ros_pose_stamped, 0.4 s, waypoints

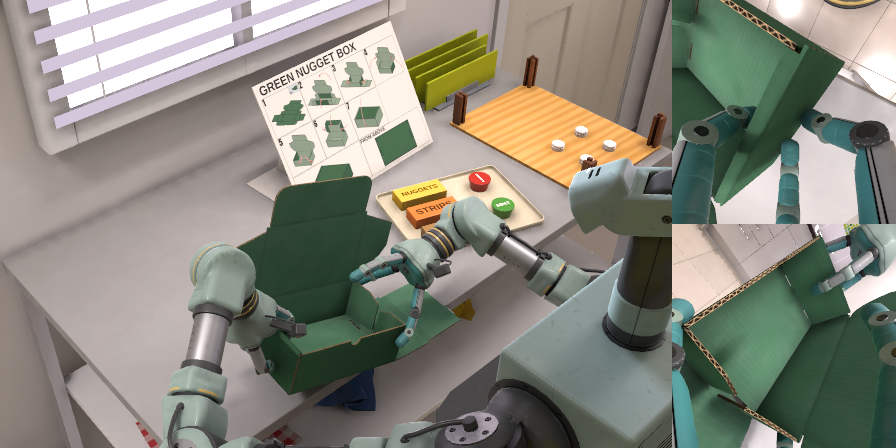R 517 -64 100, 8 95 -30, 88 8 48, 142, tips 0 -88 143, 69 40 147, -87 51 135. L 537 141 110, 5 -32 -94, -79 56 -24, 34, tips 0 26 147, 25 -14 148, -20 -4 149. Base. Camera -269 710 1164, 58 -52 -63, -66 -75 0
right_pose: {position: {x: 0.5167, y: -0.0644, z: 0.1001}, orientation: {x: -0.432, y: -0.682, z: -0.523, w: 0.274}}
right_gripper: {position: 0.1421}
right_thumb: {thumb_x: 0.0000, thumb_y: -0.0881, thumb_z: 0.1432}
right_index: {index_x: 0.0687, index_y: 0.0398, index_z: 0.1473}
right_middle: {middle_x: -0.0866, middle_y: 0.0511, middle_z: 0.1348}
left_pose: {position: {x: 0.5367, y: 0.1408, z: 0.1097}, orientation: {x: 0.441, y: -0.882, z: 0.160, w: 0.049}}
left_gripper: {position: 0.0339}
left_thumb: {thumb_x: 0.0000, thumb_y: 0.0255, thumb_z: 0.1474}
left_index: {index_x: 0.0254, index_y: -0.0138, index_z: 0.1480}
left_middle: {middle_x: -0.0199, middle_y: -0.0042, middle_z: 0.1493}
base: {forward: 0.0000, left: 0.0000, turn_left: 0.000}

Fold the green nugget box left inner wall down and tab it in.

right_pose: {position: {x: 0.5164, y: -0.0618, z: 0.1000}, orientation: {x: -0.430, y: -0.680, z: -0.525, w: 0.276}}
right_thumb: {thumb_x: 0.0000, thumb_y: -0.0850, thumb_z: 0.1447}
right_index: {index_x: 0.0676, index_y: 0.0391, index_z: 0.1473}
right_middle: {middle_x: -0.0815, middle_y: 0.0469, middle_z: 0.1386}
left_pose: {position: {x: 0.5372, y: 0.1363, z: 0.1107}, orientation: {x: 0.428, y: -0.869, z: 0.239, w: 0.073}}
left_gripper: {position: 0.0183}
left_thumb: {thumb_x: 0.0000, thumb_y: 0.0212, thumb_z: 0.1452}
left_index: {index_x: 0.0183, index_y: -0.0101, index_z: 0.1451}
left_middle: {middle_x: -0.0016, middle_y: -0.0010, middle_z: 0.1444}
